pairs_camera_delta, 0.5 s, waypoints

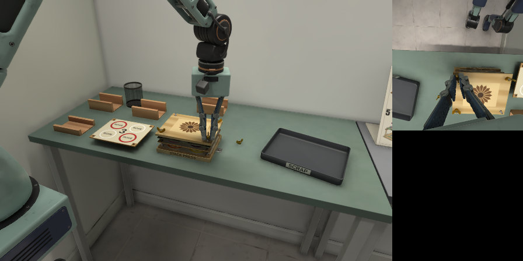R 35 5 743, -1 86 51, -100 -2 1, 11. Base. Camera 478, 1 -86 -51

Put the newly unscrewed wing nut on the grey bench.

position x=+3 y=-11 z=-7 rotation rx=-0.1 ry=+0.7 rz=+0.3 grip=-11 | base forward=+0 left=+0 turn_left=+0.0
